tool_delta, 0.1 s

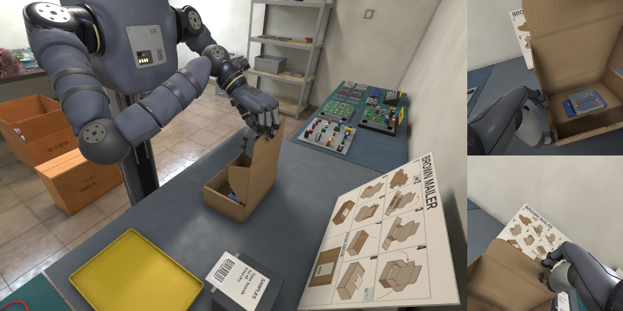R 100 283 499, 24 96 -16, 80 -28 -53, 0, tips 15 40 124, 23 53 125, 7 53 125, -10 40 64, -21 39 58. L 94 468 676, -21 92 -32, -90 -5 44, 50, tips 15 -14 124, 24 -79 125, 6 -79 125, -10 -40 66, -22 -39 60. Base. Camera 557, 3 58 82, 100 -5 0

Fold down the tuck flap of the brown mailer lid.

R500494502481500500500t505533483i498486493m497484490r500500497l501500499 L495501509499499500503t493501500i501497500m500501501r500500500l500500500 B500500500
